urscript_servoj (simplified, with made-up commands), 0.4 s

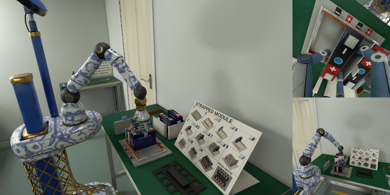R joints 13 37 -30 110 24 40 -147, 404 -275 97, -2 -4 -100, 0 100 -4, 74, tips 0 -39 147, 43 20 147, -45 20 147. Torso joints 581. Base. Camera 33 -1170 665, 39 86 -34, 90 -43 -6
servoj([0.2316, 0.6425, -0.5283, 1.9153, 0.4235, 0.6901, -2.5680])
rq_move(122)
set_thumb([0.000, -0.039, 0.147])
set_index([0.043, 0.020, 0.147])
set_middle([-0.045, 0.020, 0.147])
set_torso([0.581])
set_base([0.000, 0.000, 0.0000])

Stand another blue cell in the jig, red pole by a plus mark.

servoj([0.2268, 0.6352, -0.5329, 1.9161, 0.4180, 0.6951, -2.5632])
set_thumb([0.000, -0.047, 0.147])
set_index([0.040, 0.024, 0.147])
set_middle([-0.041, 0.023, 0.147])
set_base([0.000, 0.000, -0.0001])
